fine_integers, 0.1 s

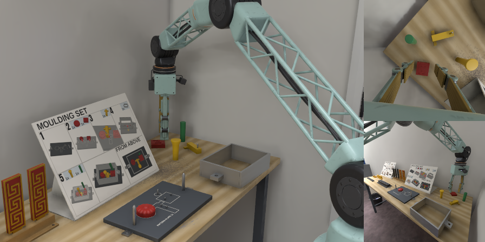R 463 -891 65, 0 0 -100, -4 100 0, 76. Base. Camera 515 907 702, -7 -95 -31, -100 6 2
46302,-89052,6546,-695,31374,45,7567,0,0,0

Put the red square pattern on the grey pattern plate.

46318,-89151,6146,-693,31372,40,7566,3,4,-1
